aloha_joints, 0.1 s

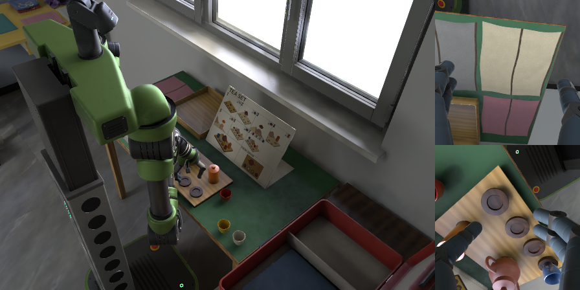R joints -55 -13 130 -41 -106 -113, 298 -27 123, -1 0 -100, -89 46 1, 66, tips 0 -42 145, 12 41 147, -12 41 147. L joints 60 11 123 -22 -99 -155, 267 622 224, 0 0 -100, -9 100 0, 126, tips 0 75 145, 12 -74 147, -12 -74 147. Torso joints 595. Base. Camera -243 -979 1338, 42 59 -69, 81 -58 0
[1.043, 0.196, 2.148, -0.383, -1.732, -2.710, 1.00, 0.000, 0.075, 0.145, 0.012, -0.074, 0.147, -0.012, -0.074, 0.147, -0.960, -0.229, 2.277, -0.715, -1.855, -1.980, 0.52, 0.000, -0.042, 0.145, 0.012, 0.041, 0.147, -0.012, 0.041, 0.147, 0.595, 0.000, 0.000, 0.000]

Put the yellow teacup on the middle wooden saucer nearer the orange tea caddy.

[1.043, 0.196, 2.147, -0.383, -1.730, -2.710, 1.00, 0.000, 0.075, 0.145, 0.012, -0.074, 0.147, -0.012, -0.074, 0.147, -0.789, -0.378, 2.381, -0.676, -1.737, -2.053, 0.53, 0.000, -0.042, 0.145, 0.012, 0.041, 0.147, -0.012, 0.041, 0.147, 0.595, 0.000, 0.000, 0.000]
